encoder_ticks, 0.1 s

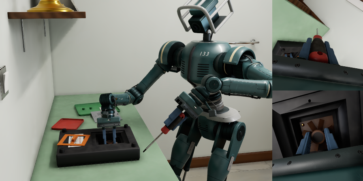R joints 35 23 -30 83 -133 87 -35, 536 -165 41, 16 30 -94, 88 -48 0, 34. L joints 72 66 -68 105 -102 52 126, 565 265 261, 61 -36 -70, 77 7 63, 31. Torso joints 415. Base. Camera 1336 992 659, -62 -74 -25, -76 64 -1
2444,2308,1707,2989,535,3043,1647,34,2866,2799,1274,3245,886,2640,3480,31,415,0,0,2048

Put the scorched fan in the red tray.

2444,2310,1702,2994,527,3045,1651,0,2866,2799,1274,3245,886,2640,3480,0,415,0,0,2048
